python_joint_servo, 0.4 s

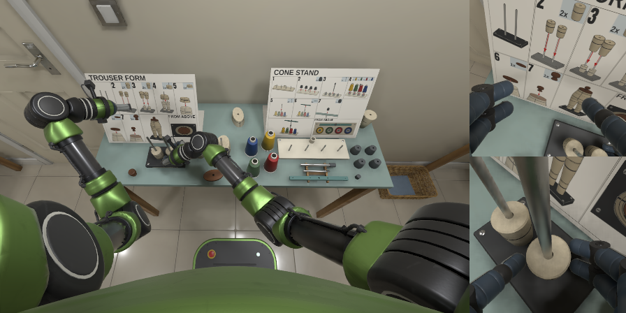R joints -40 20 72 51 -66 52, 514 269 815, 45 52 -72, 77 -64 2, 44, tips 0 -31 145, 12 30 146, -12 30 146. L joints 35 15 115 52 -104 81, 574 424 1007, 58 14 -80, 24 -97 1, 69, tips 0 44 145, 12 -43 147, -12 -42 146. Torso joints 609. Base. Camera 97 3 1595, 46 0 -89, 1 -100 0
right.servo_j([-0.705, 0.341, 1.248, 0.893, -1.151, 0.911])
right.gripper.move(0.044)
right.move_thumb(0.000, -0.031, 0.145)
right.move_index(0.012, 0.030, 0.146)
right.move_middle(-0.012, 0.030, 0.146)
left.servo_j([0.607, 0.259, 2.006, 0.910, -1.814, 1.414])
left.gripper.move(0.069)
left.move_thumb(0.000, 0.044, 0.145)
left.move_index(0.012, -0.043, 0.147)
left.move_middle(-0.012, -0.042, 0.146)
torso.move(0.609)
base.move(0.000, 0.000, 0.000)

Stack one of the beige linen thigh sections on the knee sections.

right.servo_j([-0.699, 0.302, 1.348, 0.875, -1.193, 0.958])
right.gripper.move(0.057)
right.move_thumb(0.000, -0.040, 0.145)
right.move_index(0.012, 0.039, 0.146)
right.move_middle(-0.012, 0.039, 0.146)
left.servo_j([0.607, 0.259, 2.007, 0.910, -1.814, 1.414])
left.gripper.move(0.070)
left.move_middle(-0.012, -0.043, 0.146)
